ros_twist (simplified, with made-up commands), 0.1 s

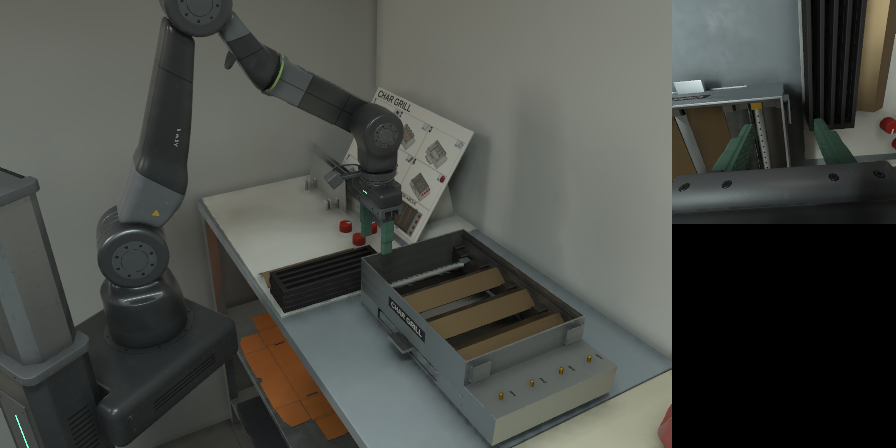R 383 -314 1012, 0 0 -100, 51 86 0, 67. Base. Camera -492 -814 1603, 72 49 -48, 55 -83 -2

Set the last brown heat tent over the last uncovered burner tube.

twist: {linear: {x: -0.030, y: 0.272, z: -0.015}, angular: {x: 0.00, y: 0.00, z: 0.00}}
gripper: {position: 0.067}
cmd_vel: {linear: {x: 0.000, y: 0.000}, angular: {z: 0.00}}
